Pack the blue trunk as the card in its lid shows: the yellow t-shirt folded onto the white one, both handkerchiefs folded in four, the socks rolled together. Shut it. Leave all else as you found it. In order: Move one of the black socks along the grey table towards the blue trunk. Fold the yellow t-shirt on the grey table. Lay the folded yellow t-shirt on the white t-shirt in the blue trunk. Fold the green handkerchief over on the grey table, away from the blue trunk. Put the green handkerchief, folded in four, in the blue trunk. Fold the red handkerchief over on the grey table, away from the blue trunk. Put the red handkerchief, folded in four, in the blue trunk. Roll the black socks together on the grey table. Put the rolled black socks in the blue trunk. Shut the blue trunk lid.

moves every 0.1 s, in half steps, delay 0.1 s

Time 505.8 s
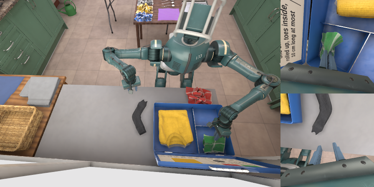C563 R481694356500600500404500472035e440664413 L609715277497588453506547588003e674660344

L503538532497500500500
L502538530
L501534521
L502532514
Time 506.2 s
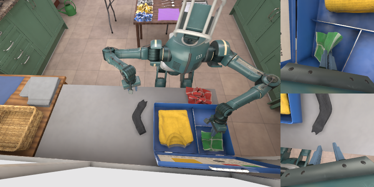C563 R481694356500600500404500472035e440664413 L609723284497587452506549587003e677663346

L501530508498500499500
L500530510497500500500
L500530510
L502528507
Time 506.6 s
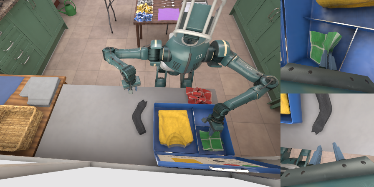C563 R481694356500600500404500472035e440664413 L609729286497587450506550587003e678667346

L502520504
hold
hold
hold
L499498502503500500510
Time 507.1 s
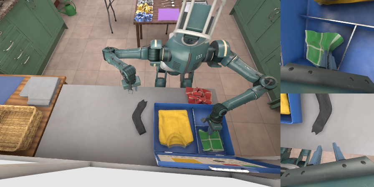C563 R481694356500600500404500472035e440664413 L609732287497587450506550587003e678668346

L499496502506500499512
L499496502508500499500
L500496500510500500508
L497496500510500500500
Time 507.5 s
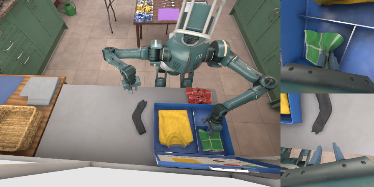C563 R481694356500600500404500472035e440664413 L609732287497589454506546588015e678667346

L499496502508500499500
L499496504511500499500
L501494508514500498500
L500494510516500499500
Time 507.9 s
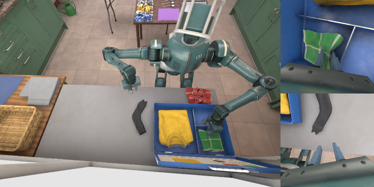C563 R481694356500600500404500472035e440664413 L609731288498592462506538592023e676666345

L501494511517500498500
L501494508517500498500
L501492508516500499500
L499482507514500501500
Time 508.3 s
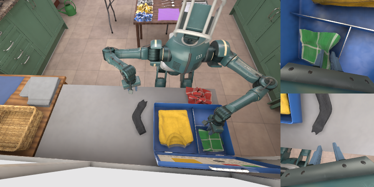C563 R481694356500600500404500472035e440664413 L609730290499596472506528596023e675665344

L499472507514500498500
L501468506514500498500
L502466504514500498500
L507454498513500500500e488472496
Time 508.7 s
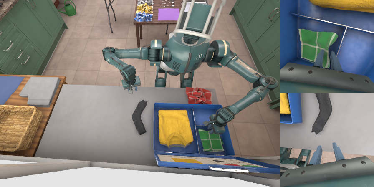C563 R481694356500600500404500472035e440664413 L610724291499599483506517598023e672662343

L511440493513500500500e490468497
L515432491513500500500
L516430489513500500500
L516434489513500500500
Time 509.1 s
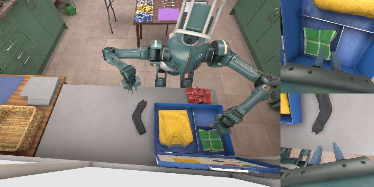C563 R481694356500600500404500472035e440663413 L612713290500600491506509599023e671657342

L513438490511500499500
L509460495508500499500
hold
hold
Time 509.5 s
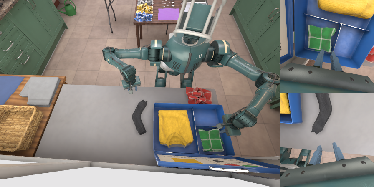C563 R481694356500600500404500472035e440664413 L614701288500600500506500600023e668653342

hold
hold
hold
L500502500
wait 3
L493528502500500500504
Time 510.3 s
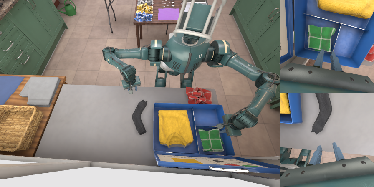C563 R481694356500600500404500472035e440664413 L614701288500600500506500600023e668653342

L486556505500500500508
L484570508
L483566509500500500504
L483566509
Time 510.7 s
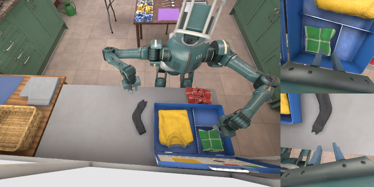C563 R481694356500600500404500472035e440664413 L612710289500600500506500600031e668657341

L484564508
L492542504
L496514502
hold
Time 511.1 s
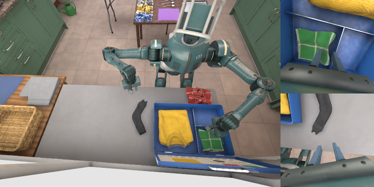C563 R481694356500600500404500472035e440664413 L609723291500600500506500600035e667662340

hold
hold
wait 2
L500498500
hold
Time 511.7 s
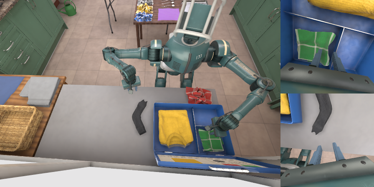C563 R481694356500600500404500472035e440664413 L609722291500600500506500600035e667662340

hold
hold
L501512498
L501524498
L500532500
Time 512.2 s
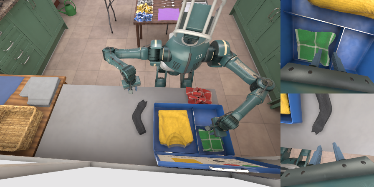C563 R481694356500600500404500472035e440664413 L609725291500600500506500600035e667663340

L500532500
L500532500
L500528500
L500518500
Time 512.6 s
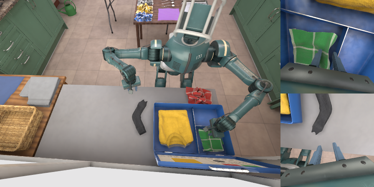C563 R481694356500600500404500472035e440664413 L609731291500600500506500600035e667666339

hold
hold
hold
L500500500500500500466
hold
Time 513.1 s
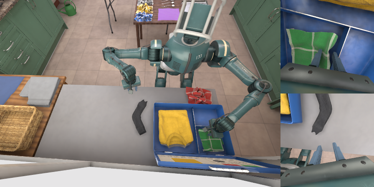C563 R481694356500600500404500472035e440664413 L609732291500600500506500600030e667667339

hold
hold
hold
hold
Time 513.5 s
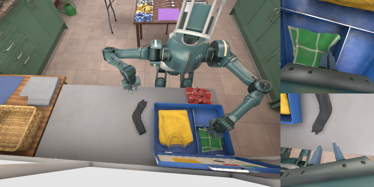C563 R481694356500600500404500472035e440664413 L609732291500600500506500600003e667667339

hold
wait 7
L499480492
L498460483e490474497
Re500500500 L498448480e488470496
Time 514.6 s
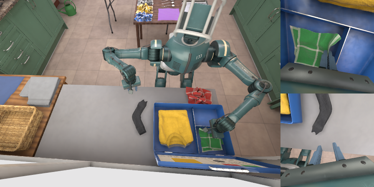C563 R481694356500600500404500472035e440664413 L609728289500600500506500600003e666664339

L499448482
L499448482
L499452482
L498448483
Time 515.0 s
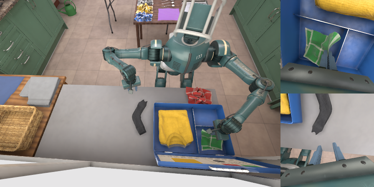C563 R481694356500600500404500472035e440664413 L609717285500600500506500600003e663660338

L499446484
L499446484
L499446484
L499446484
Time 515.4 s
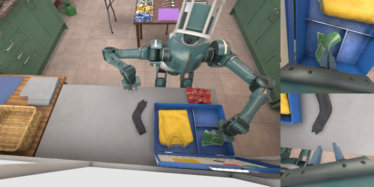C563 R481694356500600500404500472035e440664413 L609707282500600500506500600003e661656338

L498446486
L498446486
L498450486498502499500
L499468492
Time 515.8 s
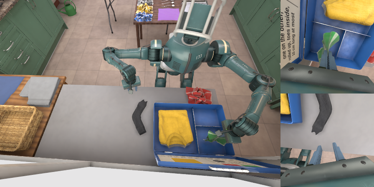C563 R481694356500600500404500472035e440664413 L608696279500600500506500600003e657651337

hold
hold
hold
hold
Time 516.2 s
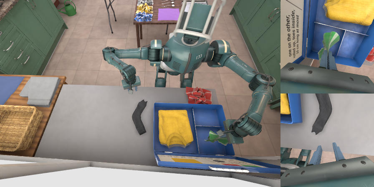C563 R481694356500600500404500472035e440664413 L608693279501600500507500600003e655649337

hold
L501502498
hold
hold
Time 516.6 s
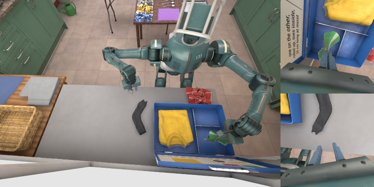C563 R481694356500600500404500472035e440664413 L608694279501600500507500600003e655649337

hold
hold
hold
hold
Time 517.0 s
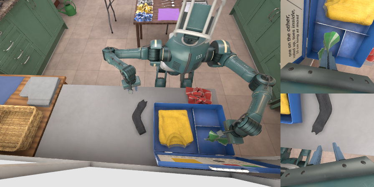C563 R481694356500600500404500472035e440664413 L608694278501600500507500600003e655650337

hold
hold
hold
L484500501498516503500
